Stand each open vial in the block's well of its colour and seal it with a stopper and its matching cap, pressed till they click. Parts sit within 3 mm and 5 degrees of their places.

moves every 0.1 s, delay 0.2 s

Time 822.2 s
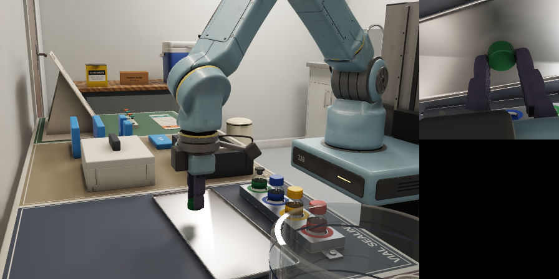C514 R497566415500600500465500594024e538460459

R535489530
R536489530500500499500
R535490529
R532492527
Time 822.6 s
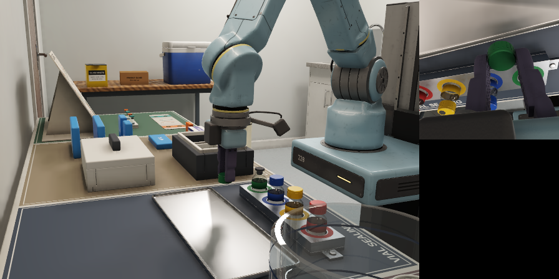C514 R511559427499600500465500594024e547447467

R525496521
R516501515
R508502508
hold
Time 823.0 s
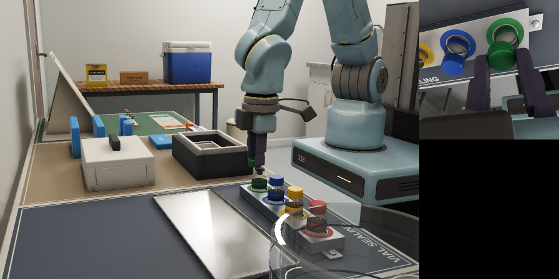C514 R525556439500600500465500594024e555438474

hold
hold
hold
R499502500
R499504499
